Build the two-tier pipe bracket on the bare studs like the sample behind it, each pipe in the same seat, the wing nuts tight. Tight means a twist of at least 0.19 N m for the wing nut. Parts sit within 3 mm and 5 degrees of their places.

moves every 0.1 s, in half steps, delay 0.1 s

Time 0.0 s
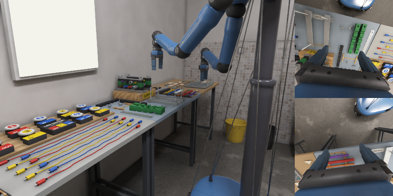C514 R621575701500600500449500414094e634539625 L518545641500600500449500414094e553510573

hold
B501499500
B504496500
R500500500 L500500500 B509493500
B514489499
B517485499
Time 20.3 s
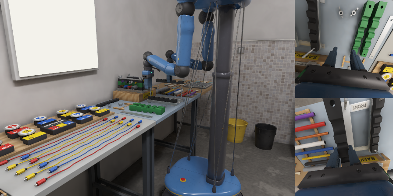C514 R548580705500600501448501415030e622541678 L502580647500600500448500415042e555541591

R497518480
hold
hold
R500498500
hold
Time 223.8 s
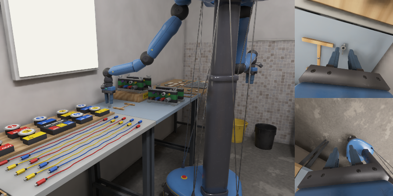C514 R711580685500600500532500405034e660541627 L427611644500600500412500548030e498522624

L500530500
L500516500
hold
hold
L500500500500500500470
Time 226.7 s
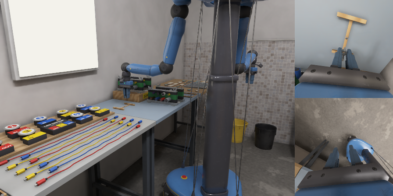C514 R711580686500600500532500405034e660541627 L465598655499600500412500548017e538540617

L600470530
L600470530
L599470527
L598468529
L598468529
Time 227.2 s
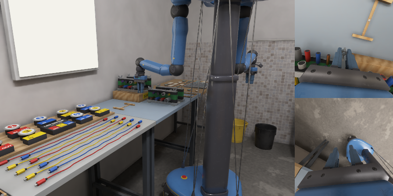C514 R711580686500600500532500405034e660541627 L492590663499600500412500548017e552541609

L600470530
L600474530
L600480530
L602486529
L604490530
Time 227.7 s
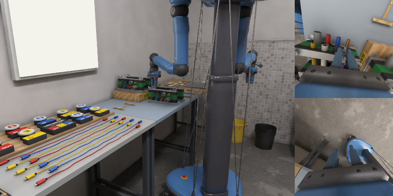C514 R711580685500600500532500405034e660541627 L519583671499600500412499548017e556540601

L603492531
L603494531
L603492531
L604492530
L603492531
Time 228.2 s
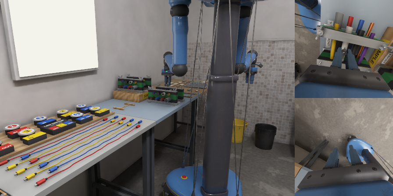C514 R711580685500600500532500405034e660541627 L547581679499600500412499548017e552541602

L598498529
L590504527
L567512519
L541518512
L520514506
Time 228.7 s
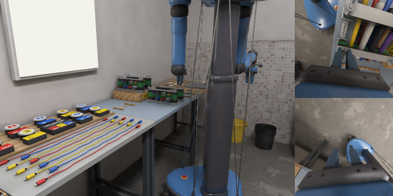C514 R711580686500600500532500405034e660541627 L569582685499600500412500548017e552541610

hold
L502500501
hold
hold
hold
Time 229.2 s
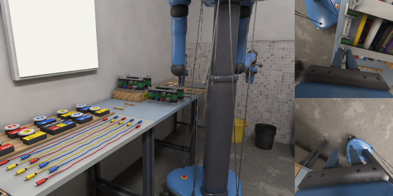C514 R711580685500600500532500405034e660541627 L571584686500600500412500548017e552541610

L500500500
L500504500
L500508500
L500508500
L500508500
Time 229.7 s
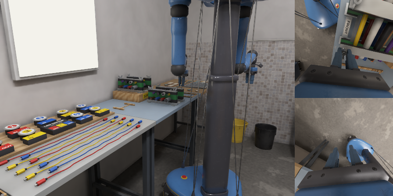C514 R711580685500600500532500405034e660541627 L571585686500600500412500548017e552541610

L498508499
L498508499
L500508500
L500506500
hold
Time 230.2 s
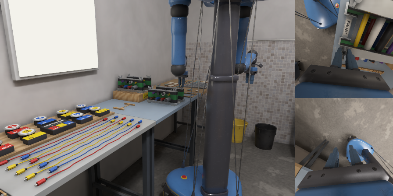C514 R711580685500600500532500405034e660541627 L571587686500600500412500548017e551541610

hold
L500500500500500500524
hold
hold
hold
hold
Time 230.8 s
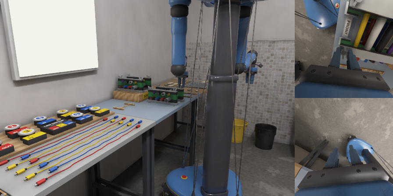C514 R711580685500600500532500405034e660541627 L571587686500600500412500548038e551541610

hold
L510496507
L532488526
L550484530500498500500
L552488509500490500500
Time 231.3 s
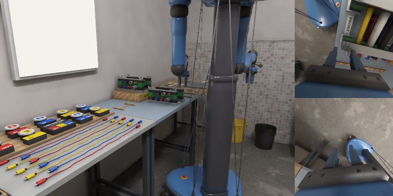C514 R711580685500600500532500405034e660541627 L577585690500600500412500547041e553541615

L541496478498482499500
L521498452500480500500
L499500441500482500500
L478500443500482500500
L462500460500480500500
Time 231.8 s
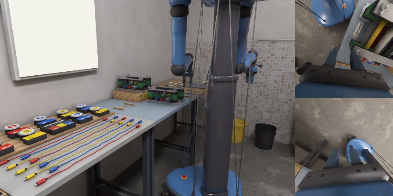C514 R711580685500600500532500405034e660541627 L580585679500600500405500532041e550541607

L454500489500480500500
L458500519498482499500
L473500547498482499500
L492500563500480500500
L512500567502480501500
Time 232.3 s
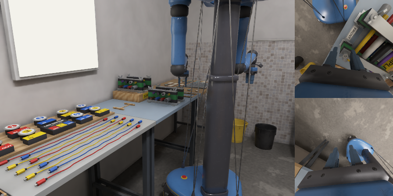C514 R711580685500600500532500405034e660541627 L572585686500600499401501513041e552541610

L528500555502482501500
L542500528500482500500
L543498500500482500500
L536498469500482500500
L523500447500480500500
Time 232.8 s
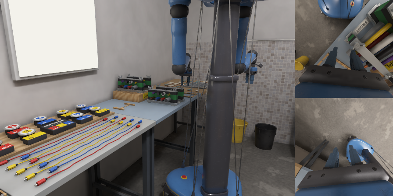C514 R711580686500600500532500405034e660541627 L582585691500600500400500495041e554541617

L503500438500480500500
L482500448501482498500
L464500470501482498500
L455500499498482499500
L456500529497480501500
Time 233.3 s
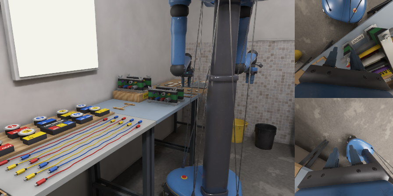C514 R711580685500600500532500405034e660541627 L576585681501600500403501477041e550541607

L465500554499480502500
L481500567500482500500
L503500563502482501500
L524500544502482501500
L540498519500482500500
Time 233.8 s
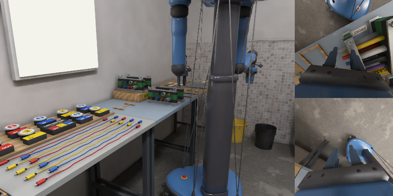C514 R711580686500600500532500405034e660541627 L574585695500600500408500460041e554540619

L547498488500480500500
L542500463500480500500
L529500445500482500500
L506500445500482500500
L479500458501482498500
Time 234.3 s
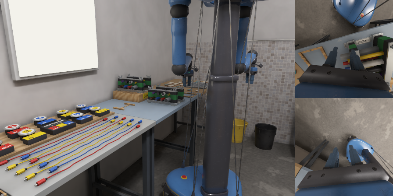C514 R711580685500600500532500405034e660541627 L582585686500600500417500444041e553541613

L459500479501480498500
L447500506500480500500
L447500533499482502500
L457500552499482502500
L476500559500480500500
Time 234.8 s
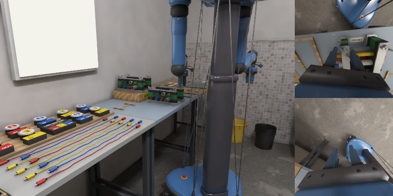C514 R711580685500600500532500405034e660541627 L570585690500600500429500430041e552541613

L503500551500480500500
L527498534500482500500
L547498509502482501500
L555498486502482501500
L548500464500482500500
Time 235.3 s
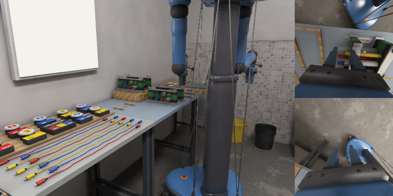C514 R711580686500600500532500405034e660541627 L577585696500600500443500418041e555540621

L530500452501484498500
L499500450
L469500464498498499500
L442500494
L438502510500500500489
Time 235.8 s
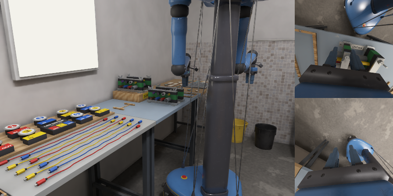C514 R711580685500600500532500405034e660541627 L575585687501600500449500414041e552541612

L469508499
L497512489499500502485
L505512491
L503510495500500500500
hold
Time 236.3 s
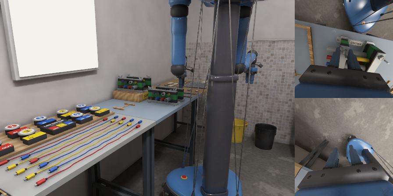C514 R711580685500600500532500405034e660541627 L571588686500600500449500414026e551541610

hold
L499500502500500500474
hold
hold
hold
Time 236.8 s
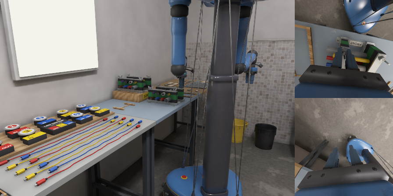C514 R711580685500600500532500405034e660541627 L571588686500600500449500414016e551541610

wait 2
L500500500500546500500
L498500499500592500500
L500500500500608500500
L500500500500608500500
L500500500500608500500
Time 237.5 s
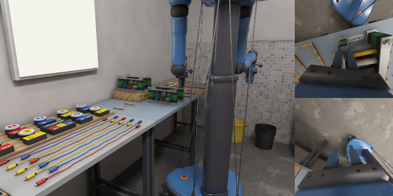C514 R711580685500600500532500405034e660541627 L571588686500600500407500463016e551541610

L500500500500610500500
L500500500500610500500
L500500500500608500500
L500500500500608500500
L500500500500608500500
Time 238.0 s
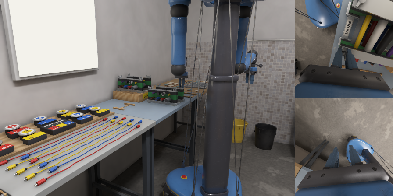C514 R711580686500600500532500405034e660541627 L571588686500600499421500561016e551541610

L500500500500610500500
L501500498500606500500
L501498498500580500500
L501498498500550500500
L501498498500526500500
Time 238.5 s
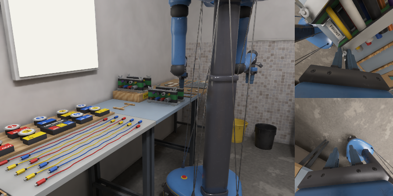C514 R711580686500600500532500405034e660541627 L571588686499600500494500600016e551541610

hold
hold
L501498498500506500514
hold
hold
hold
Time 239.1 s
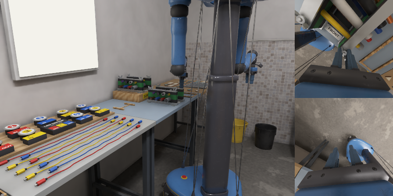C514 R711580686500600500532500405034e660541627 L571588686499600500500500600029e551541609

hold
hold
L500498500498500499530
L500482500
L504462497500500500500
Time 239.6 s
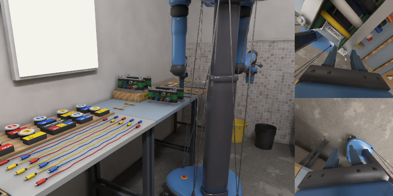C514 R711580686500600500532500405034e660541627 L571586686500600499501501600059e552541610

L523452487
L545454474
L565472462
L579490453
L583500449499500497500
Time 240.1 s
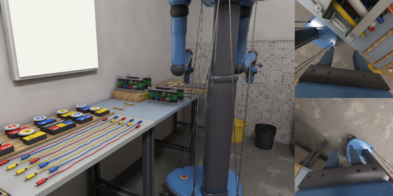C514 R711580685500600500532500405034e660541627 L585577678499600500502500600060e551541609

L579504453
L561504464
L542502477
L522502489
L506500497
